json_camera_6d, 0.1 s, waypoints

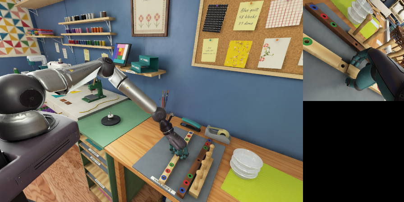R 137 280 717, -2 92 40, 84 23 -48, 40, tips 15 20 124, 23 75 126, 6 75 125, -10 40 67, -21 39 59. Base. Camera 1328, 2 -91 -40
{"arm": {"position": [0.137, 0.280, 0.717], "rotation": [0.536, -0.331, 0.777, 0.844, 0.231, -0.484], "gripper": 0.040, "thumb": [0.015, 0.020, 0.124], "index": [0.023, 0.075, 0.126], "middle": [0.006, 0.075, 0.125], "ring": [-0.010, 0.040, 0.067], "little": [-0.021, 0.039, 0.059]}, "base": [0.000, 0.000, 0.000]}

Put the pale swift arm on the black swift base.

{"arm": {"position": [0.137, 0.280, 0.717], "rotation": [0.530, -0.326, 0.783, 0.848, 0.232, -0.477], "gripper": 0.033, "thumb": [0.015, 0.025, 0.124], "index": [0.023, 0.069, 0.126], "middle": [0.006, 0.070, 0.125], "ring": [-0.010, 0.040, 0.067], "little": [-0.021, 0.040, 0.059]}, "base": [0.000, 0.000, 0.000]}
